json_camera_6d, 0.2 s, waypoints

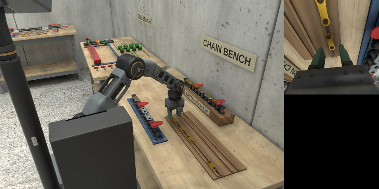R 183 113 1276, 4 88 48, -95 19 -27, 42. Base. Camera 770, -4 -88 -47
{"arm": {"position": [0.183, 0.113, 1.276], "rotation": [0.325, 0.440, -0.837, -0.945, 0.187, -0.268], "gripper": 0.042}, "base": [0.000, 0.000, 0.000]}

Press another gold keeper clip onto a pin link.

{"arm": {"position": [0.182, 0.112, 1.276], "rotation": [0.324, 0.440, -0.838, -0.945, 0.190, -0.266], "gripper": 0.042}, "base": [0.000, 0.000, 0.000]}
